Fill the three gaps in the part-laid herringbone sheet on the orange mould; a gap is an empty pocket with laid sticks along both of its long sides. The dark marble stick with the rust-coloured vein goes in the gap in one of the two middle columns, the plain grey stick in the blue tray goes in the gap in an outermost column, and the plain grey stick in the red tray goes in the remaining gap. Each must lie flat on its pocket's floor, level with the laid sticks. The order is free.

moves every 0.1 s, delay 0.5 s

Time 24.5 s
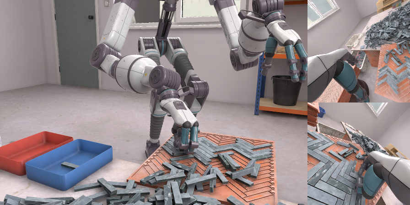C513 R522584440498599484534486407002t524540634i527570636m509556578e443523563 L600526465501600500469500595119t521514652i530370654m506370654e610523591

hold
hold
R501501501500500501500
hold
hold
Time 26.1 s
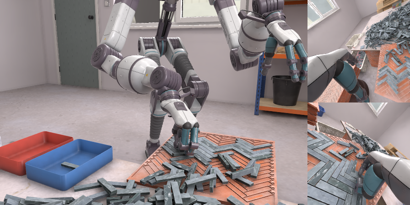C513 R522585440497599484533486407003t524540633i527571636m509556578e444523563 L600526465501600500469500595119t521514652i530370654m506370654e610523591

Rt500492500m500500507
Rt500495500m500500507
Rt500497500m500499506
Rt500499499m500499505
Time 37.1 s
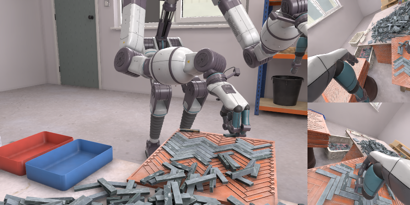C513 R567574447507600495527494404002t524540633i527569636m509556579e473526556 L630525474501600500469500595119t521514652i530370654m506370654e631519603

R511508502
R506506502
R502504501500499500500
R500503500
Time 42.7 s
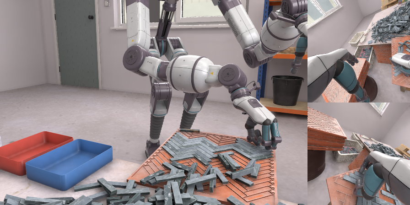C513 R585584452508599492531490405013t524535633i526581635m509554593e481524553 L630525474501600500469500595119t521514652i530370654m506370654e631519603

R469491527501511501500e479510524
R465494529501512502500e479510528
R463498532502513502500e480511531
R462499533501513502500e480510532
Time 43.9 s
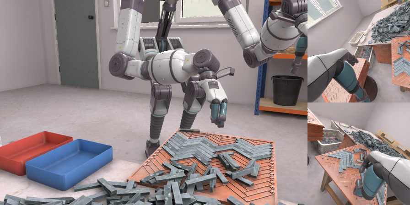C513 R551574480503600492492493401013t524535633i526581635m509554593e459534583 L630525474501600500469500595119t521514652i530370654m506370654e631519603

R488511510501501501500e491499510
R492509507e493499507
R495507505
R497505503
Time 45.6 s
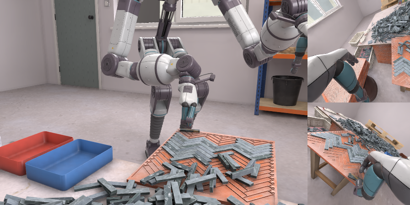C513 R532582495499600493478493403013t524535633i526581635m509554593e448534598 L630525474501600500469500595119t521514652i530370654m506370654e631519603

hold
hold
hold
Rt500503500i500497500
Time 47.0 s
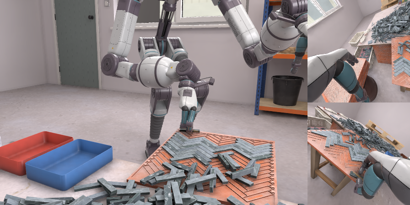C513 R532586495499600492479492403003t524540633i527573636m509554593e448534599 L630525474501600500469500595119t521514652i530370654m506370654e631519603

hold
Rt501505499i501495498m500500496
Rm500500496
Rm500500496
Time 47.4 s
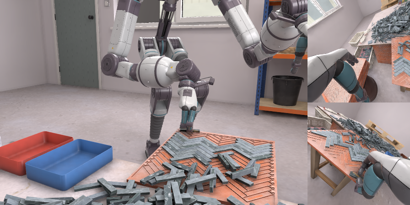C513 R532586495499600492479492403002t524541633i527571636m509555592e448534599 L630525474501600500469500595119t521514652i530370654m506370654e631519603

hold
Rm500500496
R500500500
R500499500m500500496
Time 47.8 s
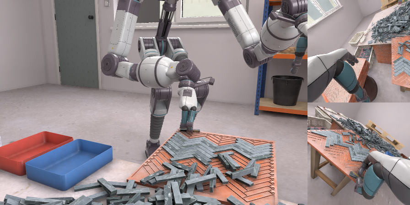C513 R532586495499600492479492403001t524541633i527571636m509554587e448534599 L630525474501600500469500595119t521514652i530370654m506370654e631519603

R500497500
R500495500m500501498
R500493500
R500491500
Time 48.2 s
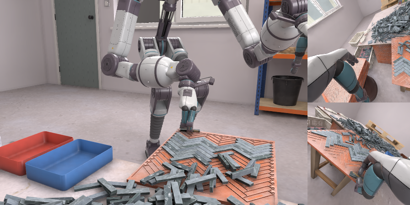C513 R532585495499600492479492403001t524541634i527571636m509554582e448534599 L630525474501600500469500595119t521514652i530370654m506370654e631519603

R500489500
R500489500m500501499e498499496
R500491500
R500494499
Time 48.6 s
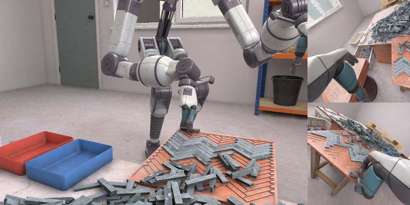C513 R532584495499600492479492403001t524541634i527571636m509555580e448534599 L630525474501600500469500595119t521514652i530370654m506370654e631519603

R500497499
hold
hold
R501499498
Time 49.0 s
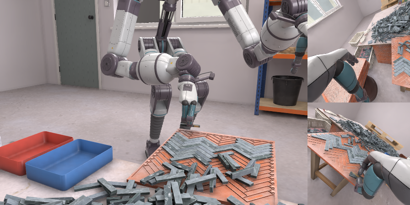C513 R532579495499600492479492403002t524541634i527571636m509556579e447534598 L630525474501600500469500595119t521514652i530370654m506370654e631519603

R503498494500498500500
R505497488500496500500
R507497482499494501500
R510496475499492501500
R513496468499489501500e499494468
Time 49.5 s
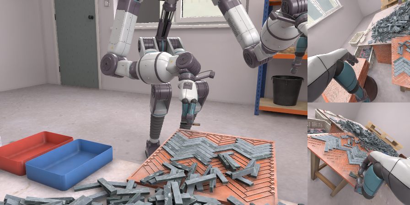C513 R532579495499600492479492403002t524541634i527571636m509556579e447534597 L630525474501600500469500595119t521514652i530370654m506370654e631519603

R515496463498487501500e498492463
R516497460498486501500e499491462
R517499459498485501500e501489462
R517500458498484500500
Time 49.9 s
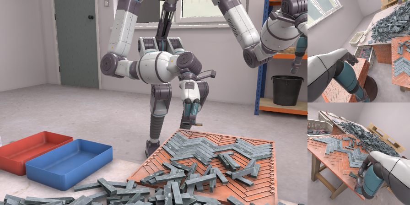C513 R536577488498600491487491401002t524541634i527571636m509556579e448533591 L630525474501600500469500595119t521514652i530370654m506370654e631519603

R516501458498485500500
R515502461498487500500
R514503465498489500500
R512505469499492500500
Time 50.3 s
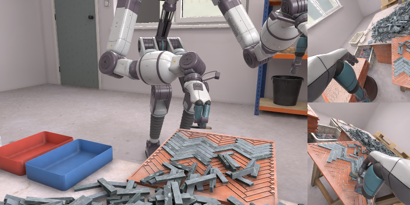C513 R542576474498599489505489401002t524541634i527571636m509556579e449529574 L630525474501600500469500595119t521514652i530370654m506370654e631519603

R510507475499494500500e507492479
R507507482499496499500
R504507489
R503506494500499499500
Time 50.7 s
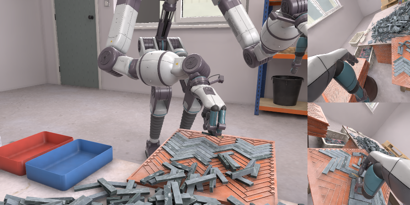C513 R549577457498599486525487404002t524541634i527570636m509556579e453524561 L630526474501600500469500595119t521514652i530370654m506370654e631519603

R502504497
hold
hold
hold
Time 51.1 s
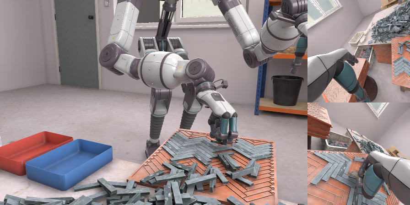C513 R552580447499599485532486406002t524541634i527570636m509556579e456522554 L630526474501600500469500595119t521514652i530370654m506370654e631520603

R500500500
hold
hold
R501501500
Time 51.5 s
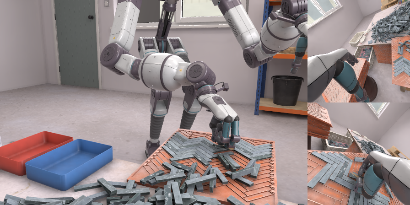C513 R553581446500599485532486406002t524541634i527570636m509556579e457522553 L630525474501600500469500595119t521514652i530370654m506370654e631520603

R501502499
R500503499
R500504500
R500505500
R500504500
hold
R500501500
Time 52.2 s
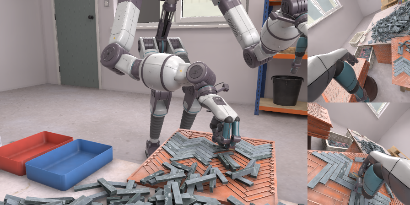C513 R553582446500599485533486407002t524541634i527570636m509556579e457522553 L630525474501600500469500595119t521514652i530370654m506370654e631520603

hold
hold
hold
R500500501
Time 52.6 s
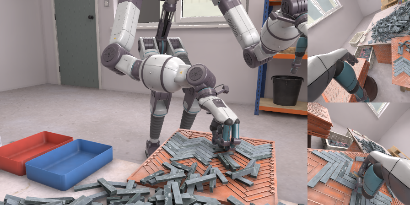C513 R553584446500599485532486406002t524541634i527570636m509556579e457522554 L630525474501600500469500595119t521514652i530370654m506370654e631520603

R500501501
R500502501
R500502501
hold
hold
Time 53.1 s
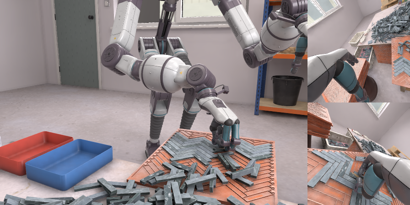C513 R553584446500599485533486407002t524541634i527570636m509556579e457522554 L630525474501600500469500595119t521514652i530370654m506370654e631520603

hold
hold
hold
R501501500i500497499
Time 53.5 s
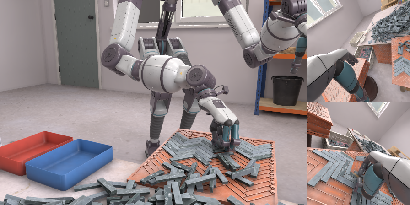C513 R553584446500599485532486406002t524541634i527571636m509556579e457523554 L630525474501600500469500595119t521514652i530370654m506370654e631520603

Rt500502499i500498499
Rt500499500i500500499
Ri500500499
Rt500498500i500501500
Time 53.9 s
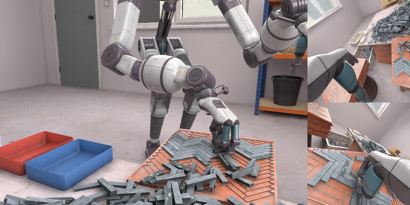C513 R553584446500599485532486406002t524541634i527571636m509556579e457523554 L630525474501600500469500595119t521514652i530370654m506370654e631520603

Ri500502500
Rt500497500i500503500
Rt501493501i500507500m500499502
Rt501490500i499509500m500499507
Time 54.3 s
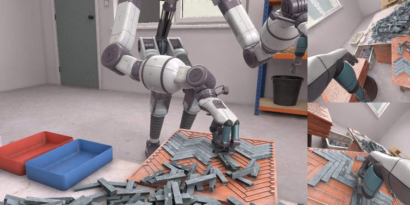C513 R554585446500599485533486406002t524541634i527571635m509556579e458523554 L630525474501600500469500595119t521514652i530370654m506370654e631520603

Rt501491501m500498509
Rt500494500m500499509
Rm500500507
Rt500498500
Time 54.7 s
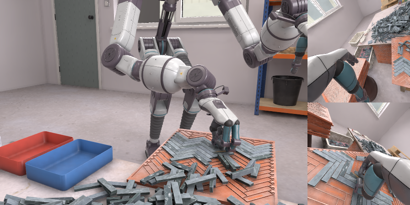C513 R554584446500599485533486406007t524538633i527575635m509556579e458523554 L630525474501600500469500595119t521514652i530370654m506370654e631520603

Rt500499499
Rt500500499m500500501
Rt500501499
R500496500
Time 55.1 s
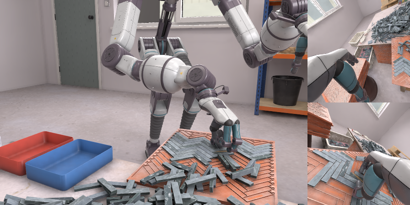C513 R554584446500599485532486406017t525530633i526582635m509554590e458523554 L630525474501600500469500595119t521514652i530370654m506370654e631520603

R500490500t500502501
R500480500t500503501
R499472500t500503501
R497465506e487495497
R493461515e481495500
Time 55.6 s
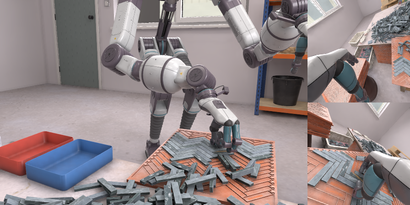C513 R554585446500599485532486406017t525530632i526582635m509554592e458523554 L630525474501600500469500595119t521514652i530370654m506370654e631520603

R489461525e476497507
R485464533e473498513
R482470539e470499518
R481475542e470499520
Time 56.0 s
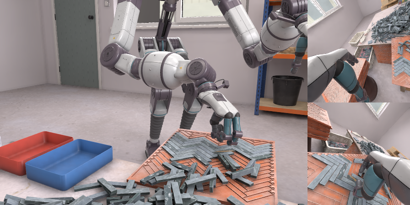C513 R553575446500599485532486407014t524534633i526582635m509554593e454521553 L630525474501600500469500595119t521514652i530370654m506370654e631520603

R482482541
R483488536
R487493527
R491496518
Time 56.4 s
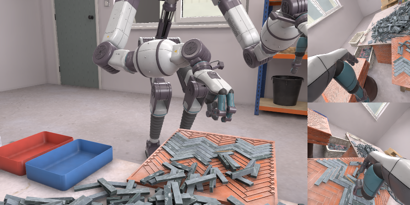C513 R548559457500599484532485407013t525534633i526582635m509554593e443520558 L630525474501600500469500595119t521514652i530370654m506370654e631519603

R496499509
hold
hold
R500500500
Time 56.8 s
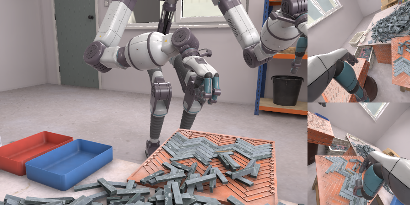C513 R540552473500599484532485407013t525534633i526582635m509554593e433520566 L630525474501600500469500595119t521514652i530370654m506370654e631519603

hold
hold
hold
hold
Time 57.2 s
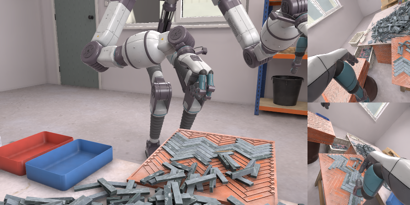C513 R539551477500599485532485406013t525534633i526582635m509554593e431520568 L630525474501600500469500595119t521514652i530370654m506370654e631519603

hold
hold
hold
hold
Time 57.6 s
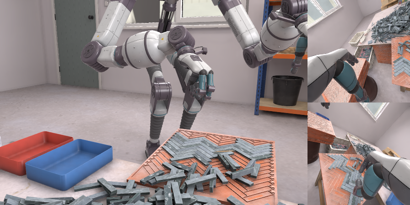C513 R539551477500599485532486406013t525534633i526582635m509554593e431520568 L630525474501600500469500595119t521514652i530370654m506370654e631519603

hold
hold
hold
hold
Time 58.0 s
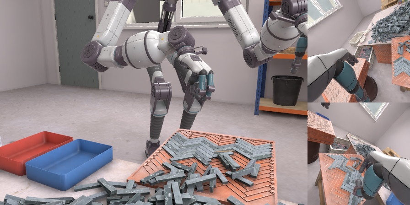C513 R539551477500599485532486406013t525534633i526582635m509554593e431520568 L630525474501600500469500595119t521514652i530370654m506370654e631519603

done
